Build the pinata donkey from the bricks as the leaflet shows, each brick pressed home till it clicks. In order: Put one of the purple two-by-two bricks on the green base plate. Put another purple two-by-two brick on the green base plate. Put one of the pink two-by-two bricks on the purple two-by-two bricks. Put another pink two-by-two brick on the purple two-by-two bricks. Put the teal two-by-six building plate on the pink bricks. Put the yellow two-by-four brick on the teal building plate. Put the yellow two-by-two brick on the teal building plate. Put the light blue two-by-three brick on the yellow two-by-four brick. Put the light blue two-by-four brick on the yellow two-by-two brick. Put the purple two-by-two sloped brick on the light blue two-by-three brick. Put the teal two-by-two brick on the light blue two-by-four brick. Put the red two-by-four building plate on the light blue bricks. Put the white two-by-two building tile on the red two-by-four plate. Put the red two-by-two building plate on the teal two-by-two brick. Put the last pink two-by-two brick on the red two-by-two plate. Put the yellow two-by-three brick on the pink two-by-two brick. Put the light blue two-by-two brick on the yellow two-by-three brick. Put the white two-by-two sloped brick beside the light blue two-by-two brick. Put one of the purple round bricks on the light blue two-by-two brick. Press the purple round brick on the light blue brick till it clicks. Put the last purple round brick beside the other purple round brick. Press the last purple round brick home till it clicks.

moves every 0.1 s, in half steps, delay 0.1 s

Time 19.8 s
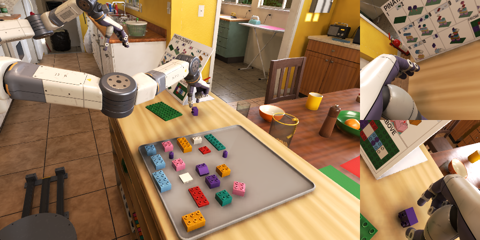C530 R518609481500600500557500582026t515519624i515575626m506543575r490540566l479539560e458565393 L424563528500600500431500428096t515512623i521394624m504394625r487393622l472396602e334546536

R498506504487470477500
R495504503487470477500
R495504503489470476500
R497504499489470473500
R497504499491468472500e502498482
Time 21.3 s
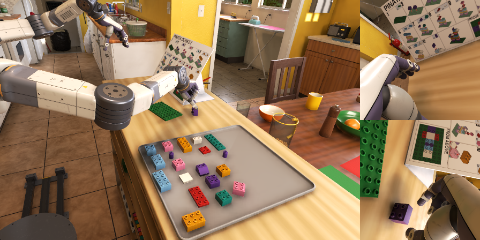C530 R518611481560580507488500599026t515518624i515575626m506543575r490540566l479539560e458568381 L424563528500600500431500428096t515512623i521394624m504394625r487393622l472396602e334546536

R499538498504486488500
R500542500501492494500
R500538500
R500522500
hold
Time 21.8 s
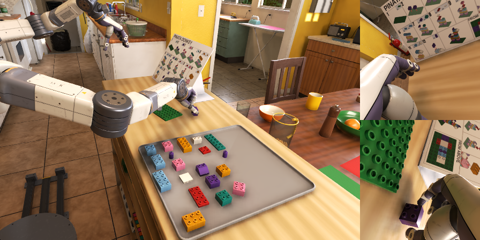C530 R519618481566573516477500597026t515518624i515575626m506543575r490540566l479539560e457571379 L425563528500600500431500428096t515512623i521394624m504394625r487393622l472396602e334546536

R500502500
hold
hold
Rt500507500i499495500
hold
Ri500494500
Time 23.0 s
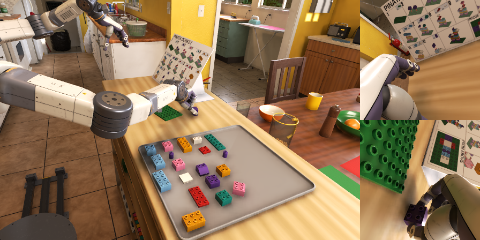C530 R519619481566573516477500597016t515525625i515569626m506543574r490540566l478539560e457572379 L425563528500600500431500428096t515512623i521394624m504394625r487393622l472396602e334546536

Rm500500497r500500497
Rt501518495i502482495m500500497r500500497l501500497
Rm500500497
Rm500500497r500500497
Rt502518495m500500497r500500497l500500498
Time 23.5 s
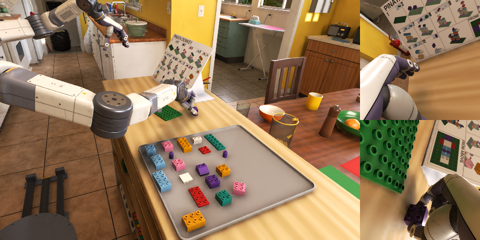C530 R519619481566573516477500597014t515526624i515567625m506543569r490540561l479539555e457572379 L424563528500600500431500428096t515512623i521394624m504394625r487393622l472396602e334546536

R500494500
R500486500m500500497r500501497l500501498
R500480500499506506500
R499482496498514518500
R499488496496520529500m500501498r499501499l500501499e505482518
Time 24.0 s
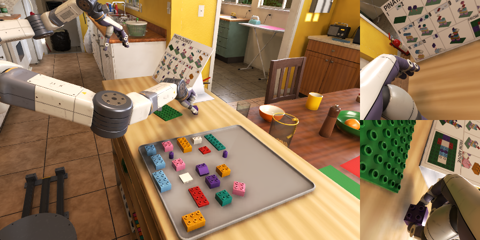C530 R519617481566574515478500597014t515526624i515567625m506543565r490541557l479540552e457571379 L425563528500600500431500428096t515512623i521394624m504394625r487393622l472396602e334546536

R501492494496524534500e506482523
R501494494496524534500
R502496492496524534500m500501499r500501499l500501499
R502496492499524534500
R502496492499526534500
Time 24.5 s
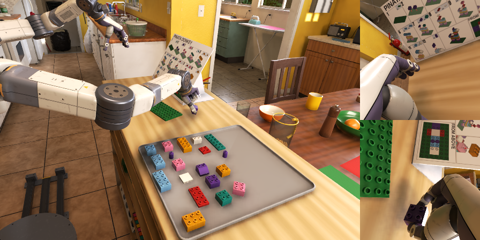C530 R518616479547588502496500600015t515526624i515567625m506544563r490542557l478541551e458568384 L424563528500600500431500428096t515512623i521394624m504394625r487393622l472396602e334546536

R502498489501526533500
R503498491503524534500
R502498489505524533500
R502498489506524534500
R502498489508524533500
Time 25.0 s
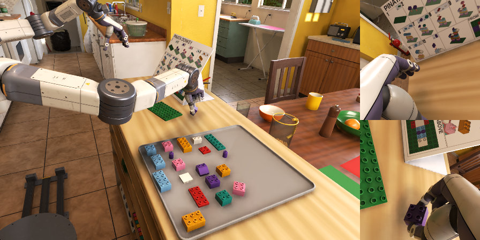C530 R517616477520598497516500599015t515526624i515567625m506545563r490542556l478542551e458567388 L424563528500600500431500428096t515512623i521394624m504394625r487393622l472396602e334546536

R504500488508524533500
R504500488509526532500
R501502487511524531500
R501502487514524532500
R502504484514524532500
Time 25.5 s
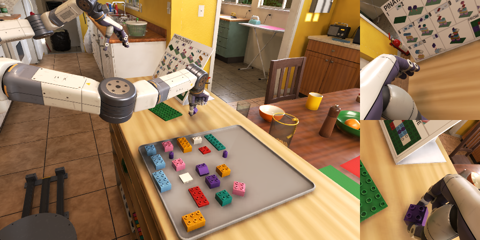C530 R517616474493600503536500593015t515526624i515567625m506545563r490542556l478542551e458567390 L425563528500600500431500428096t515512623i521394624m504394625r487393622l472396602e334546536

R502504484514524532500
R502504484516524530500
R502504484517526529500
R502506484519526528500
R499506484521524527500e498514468
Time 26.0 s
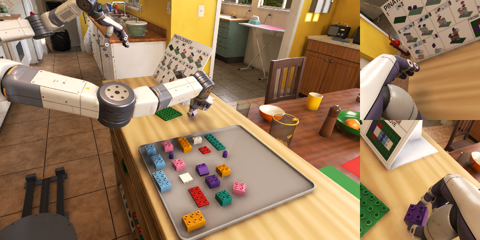C530 R516616471470593519554500584015t515526624i515567625m506545563r490542556l478542551e457570388 L425563528500600500431500428096t515512623i521394624m504394625r487393622l472396602e334546536

R499506484521524527500
R499506484522524526500
R497506485524524525500
R496508483526524524500
R496508483524524522500
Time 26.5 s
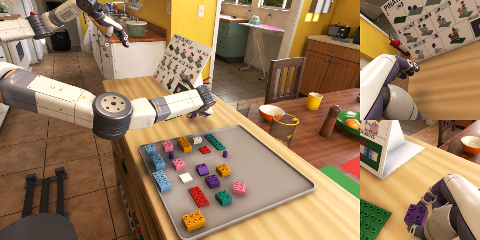C530 R516617469457580542570500572015t515526624i515567625m506545563r490542556l478542551e456575380 L425563528500600500431500428096t515512623i521394624m504394625r487393622l472396602e334546536

R498512487519520518500
R498516494
R499518498505504504500
R500514500
R500508500500500500500
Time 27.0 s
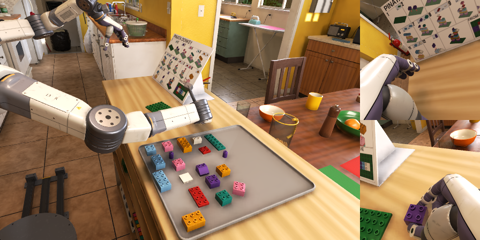C530 R515620467455568557578500562015t515526624i515567625m506545563r490542556l478542551e454580374 L425563528500600500431500428096t515512623i521394624m504394625r487393622l472396602e334546536

Rt501518495r500501500
hold
hold
Rt500509498i501491498
Rt501500500i500499500r500499500
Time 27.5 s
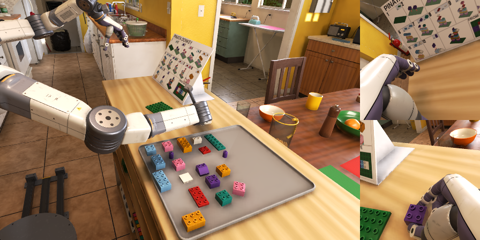C530 R515621467455568558578500562015t515526624i515567625m506545563r490543556l478542551e454580374 L425563528500600500431500428096t515512623i521394624m504394625r487393622l472396602e335546536

Rt500498500i500502500
Rt500496500i500504500
Rt500494500i500507500m500499503r500499502l500499501
Rt500494500m500499506l500498505
Rt500496500i500503500m500500507r500499506l500499504
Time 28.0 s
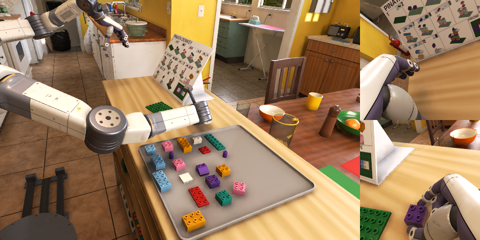C530 R515621467455568558578500562023t515521624i514573626m506544564r490542557l478541551e454580374 L425563528500600500431500428096t515512623i521394624m504394625r487393622l472396602e335546536

Rt500499500m500500506r500499504l501498504
Rm500500506l501499504
Rm500500502r500500502l501499504
Rm500500502r500500502
Rm500500502
